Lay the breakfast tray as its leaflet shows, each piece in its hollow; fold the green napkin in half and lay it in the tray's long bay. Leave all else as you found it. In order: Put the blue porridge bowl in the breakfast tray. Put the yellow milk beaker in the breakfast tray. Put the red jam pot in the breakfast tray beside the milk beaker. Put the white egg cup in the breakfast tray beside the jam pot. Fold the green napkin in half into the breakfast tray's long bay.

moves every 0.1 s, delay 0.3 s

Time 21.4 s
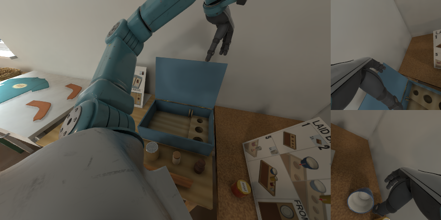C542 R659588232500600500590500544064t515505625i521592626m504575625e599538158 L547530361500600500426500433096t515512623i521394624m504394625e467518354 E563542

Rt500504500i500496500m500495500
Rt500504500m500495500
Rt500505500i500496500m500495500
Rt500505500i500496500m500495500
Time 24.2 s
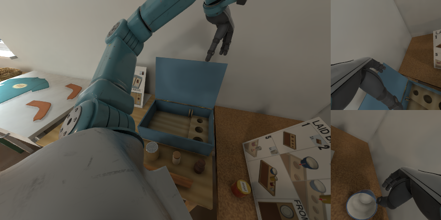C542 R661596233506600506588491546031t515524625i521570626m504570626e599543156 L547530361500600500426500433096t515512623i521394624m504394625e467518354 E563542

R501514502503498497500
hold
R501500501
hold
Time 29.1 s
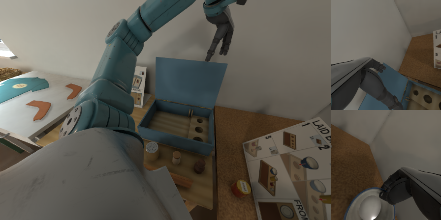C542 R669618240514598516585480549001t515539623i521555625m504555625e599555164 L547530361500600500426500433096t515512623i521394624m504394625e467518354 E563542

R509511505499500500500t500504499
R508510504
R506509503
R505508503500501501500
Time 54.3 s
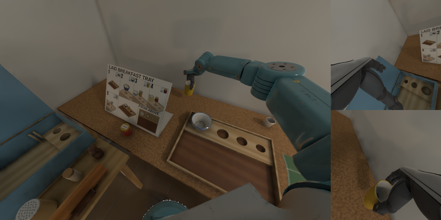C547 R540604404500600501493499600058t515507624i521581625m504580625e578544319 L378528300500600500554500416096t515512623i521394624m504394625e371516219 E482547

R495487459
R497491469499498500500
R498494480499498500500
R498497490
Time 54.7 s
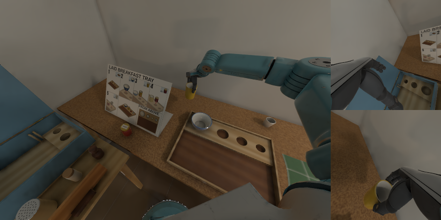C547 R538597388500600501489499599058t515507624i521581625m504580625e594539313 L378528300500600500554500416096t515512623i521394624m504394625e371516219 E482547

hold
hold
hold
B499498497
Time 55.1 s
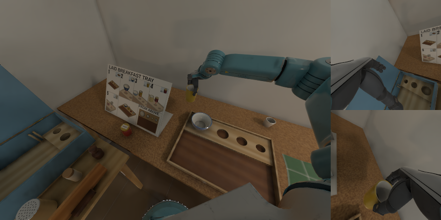C547 R537594378500600501487499599058t515507624i521581625m504580625e599538310 L378528300500600500554500416096t515512623i521394624m504394625e371516219 E482547

B496493487
B491485472
B486476458
B482469447
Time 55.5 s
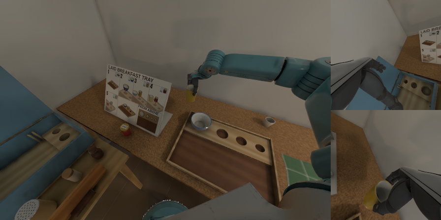C547 R537594378500600500486500599058t515507624i521581625m504580625e599538310 L378528300500600500554500416096t515512623i521394624m504394625e371516219 E482547

B478465439
B476462432
B475460429
B475460429
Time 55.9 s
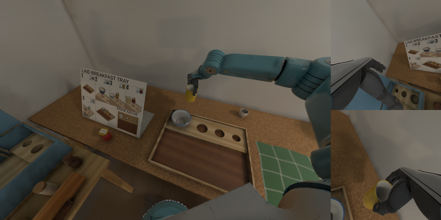C547 R537594378500600500487500599058t515507624i521581625m504580625e594538312 L378528300500600500554500416096t515512623i521394624m504394625e369516216 E482547

B476462432
Rt500521498i499486498m501493499 B478466438
B481471447
B486477458
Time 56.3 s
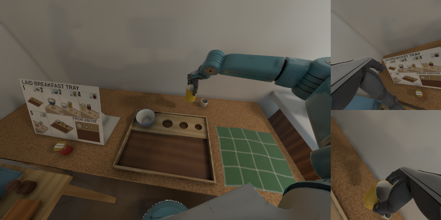C547 R537595378499600500487500599058t515507624i521581625m504580625e594538312 L378527300500600500554500416096t515512623i521394624m504394625e368516216 E482547

B491484471
R498499500500500499500 B495492486
hold
hold
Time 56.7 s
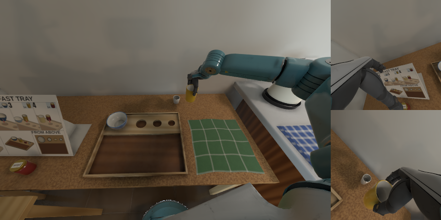C547 R537594378499600500486500599058t514507624i521581625m504580625e596538311 L378527300500600500554500416096t515512623i521394624m504394625e370516218 E482547

hold
hold
R501500500
hold
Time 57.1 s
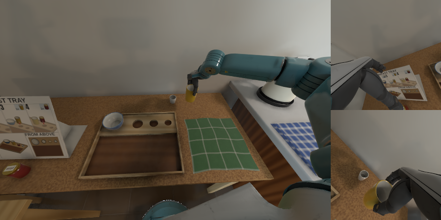C547 R537594378500600500486500599058t514507624i521581625m504580625e599538310 L378528300500600500554500416096t515512623i521394624m504394625e372516219 E482547

hold
hold
L505506504500503500500t500497501i500503501m500503500
L510514509500506500500t500496501m500501500
L516525515500510500500t500484504i500510503m500506501
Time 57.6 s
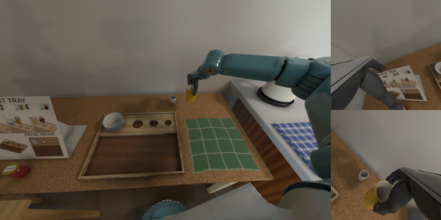C547 R537594378500600500486500599058t514507624i521581625m504580625e599538310 L378528300500600500554500416096t515512623i521394624m504394625e371516219 E482547

L521533520500513500500t500498501i500502501m500503500
L525538523500515500500t500489502i500507502m500504500
Rt502521498 L527539524500516500500t500505498i500497499m500500499
L528540525500517500500t500497501i500499500m500501500
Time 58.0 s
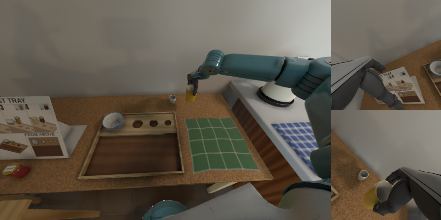C547 R537594378500600500487500599058t514507624i521581625m504580625e599538310 L383535304500600500545500410090t515504625i521400626m504397626e371518220 E482547

L527540525501516499500t500491502i500504501m500504501e502508516
L527541525501516499500t500503500i500496499m500501500
L527540524501516500500t500499500i499500500m500502500
L527540525500517500500t500510498i500495499m500497500
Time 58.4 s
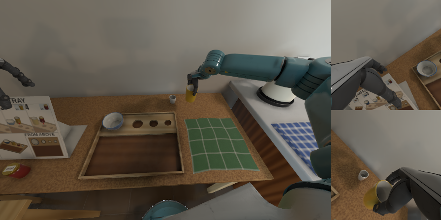C547 R537594378500600500487500599058t515507624i521581625m504580625e599538310 L394552315500600499522499402088t515503625i521401626m504399625e371523226 E482547

L527540525500517500500
L526540525500516500500
L527540525501516500500e510514526
L527541524501516500500m500500499e512513526
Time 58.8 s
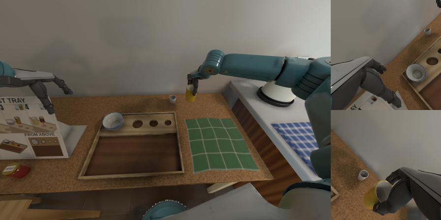C547 R537594378500600500487500599058t515507624i521581625m504580625e599538310 L406569325500600499498499400088t515504625i521400626m504400626e372527235 E482547

L526541524501516499500
L524542523500515499500
L522544520500513500500
L517544515501510500500
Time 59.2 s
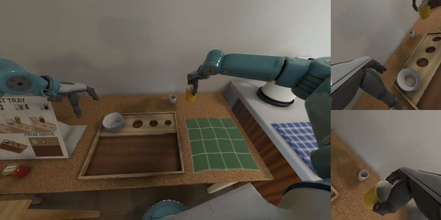C547 R537594378500600500487500599058t515507624i521581625m504580625e599538310 L416584334499600500477500403093t515508624i521400626m504399626e377533247 E482547

L512541511501507500500
L506532505
L502522502
L499511500
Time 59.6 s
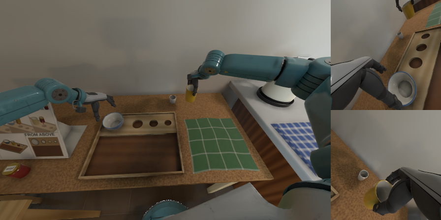C547 R537595378500600500487500599058t515507624i521581625m504580625e599538310 L425603343500600500459500409093t515508624i521400626m504399625e384543257 E482547

L500504500
hold
hold
hold
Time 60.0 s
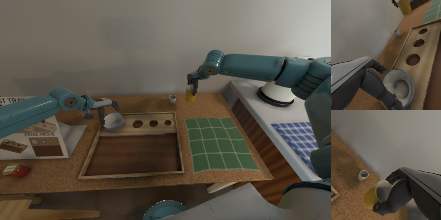C547 R537595378500600500486500599058t515507624i521581625m504580625e599538310 L427613345500600500456500410093t515508624i521400626m504399625e386549259 E482547

L499505500500501500500
L499510500e502502502
L500512501
L500510501
L500508500
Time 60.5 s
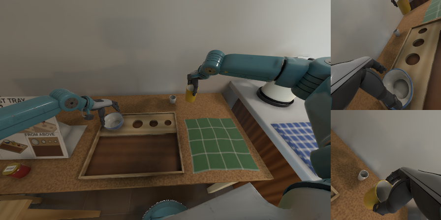C547 R537595378500600500486500599058t515507624i521581625m504580625e599538310 L427614345500600500456500410093t515508624i521400626m504399625e386549260 E482547

L499506500
L500506500
L500505500
Li500498499
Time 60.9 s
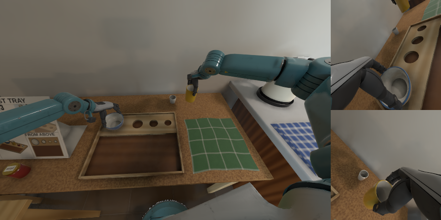C547 R537595378500600500487500599058t515507624i521581625m504580625e599538310 L427618345500600500456500410093t515508624i521400626m504399625e387551260 E482547

L499505499
Li500498498
Lt500498500i500497498
Li501497497
hold
Lt500497501i501496497
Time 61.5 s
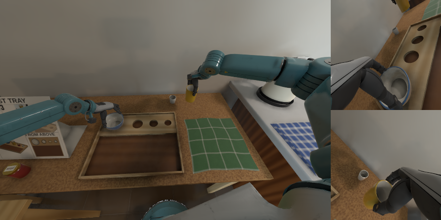C547 R537595378500600500486500599058t515507624i521581625m504580625e599538310 L427619345500600501456501410094t515509624i521401626m504399625e387552260 E482547

R498499500 L499499499t500491501i500503500m500506501
R495499498 L499490499t500492501i500509502
R491500497 L499477498
R487500495500499500500 L498464495i500504501m500499500
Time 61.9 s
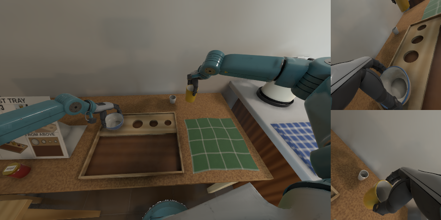C547 R537595378500600500487500599058t515507624i521581625m504580625e599538310 L426619345500600500456500410096t515509624i522397623m504399625e387552260 E482547

R483500493 L494459487500499500500t500488501i499510501m500503500e485477485
R480499491500499500500 L487461474500497500500t500499500i500501500m500502500e479476475
R476500490500499500500 L482468463500496500500t500494501i500505501
R473500489500499500500 L478477456500494500500t500504499i500496499
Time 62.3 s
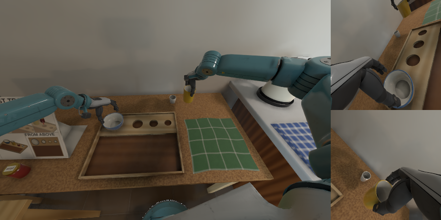C547 R533595377500600500486500599058t515507624i521581625m504580625e597538311 L426608343500600500456500410082t515501625i521406625m504403626e385548259 E482547

R472501489500499500500 L477486453499493499500m500501499
R472500490500498500500 L476491451499491499500
R473500489 L475494451499489500500
R473499489500499500500 L475496451499487500500t500501500
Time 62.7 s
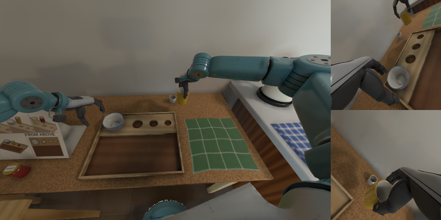C547 R524595373500600500485500599058t515507624i521581625m504580625e592538314 L419597330500600501461501408073t515496625i521410626m504406626e375540245 E482547

R472500489500499500500 L474497453499485500500
R472500489 L473498455499484500500
R472500489500499500500 L473499460499483500500
R472500489500498500500 L474500465500482500500
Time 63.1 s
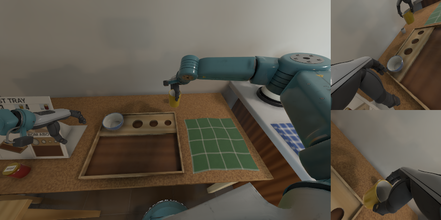C547 R511595368500600500482500598058t515507624i521581625m504580625e585538317 L407594307500600501479501402078t515499624i521407625m504407625e368539222 E482547

R473500489 L474501471500481500500
R473500489500499500500 L474501476499481500500
R472501489500498501500 L473501481499482500500
R472501489 L473502485500482500500
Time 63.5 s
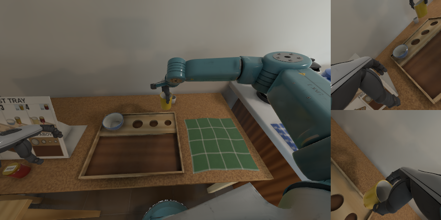C547 R499596363500600500480500598058t515507624i521581625m504580625e576538320 L396593290500600501505501400078t515500624i521407625m504407625e368540201 E482547

R473500489500499500500 L472502488500482500500
R472500489500499500500 L472502491500481500500
R472500489500499500500 L471502494500481500500
R472500489500499500500 L471503496499482500500
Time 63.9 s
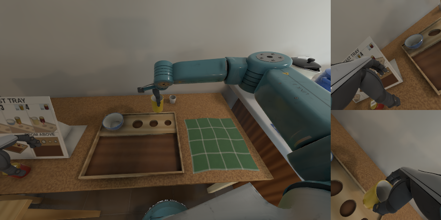C547 R489596359500600500479500598058t515507624i521581625m504580625e566539322 L386594283500600500528500404078t515500624i521407625m504407625e370540190 E482547

R473501489500498500500 L470504497499482501500
R473502489 L470504498500482501500
R473504490 L470505500500481500500
R473506489501499500500 L470505502500481500500
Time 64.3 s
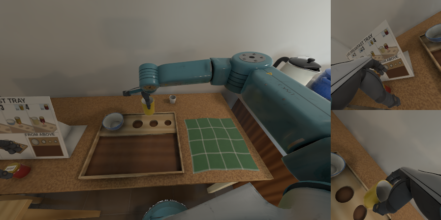C547 R477596355500600500478500597058t515507624i521581625m504580625e556539322 L374595280501600500553500415078t515500624i521407625m504407625e370540188 E482547

R475510490 L469507503500482501500
R479514491500498500500 L469509503500482501500
R485518494 L469513504500482500500
R491520497 L469516505500482500500
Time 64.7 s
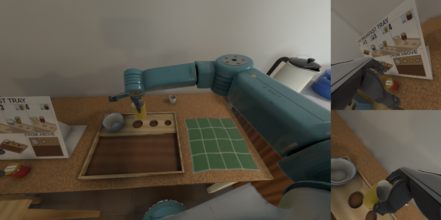C547 R465598350500600500476500597058t515507624i521581625m504580625e545541321 L361597280501600500574499433078t515500624i521407625m504407625e370540191 E482547

R496520498500500501500 L472523505500483501500
R499517499 L477531505500486501500e497504521
R500514500 L485532504500491501500e498503519
R500509500 L493525502
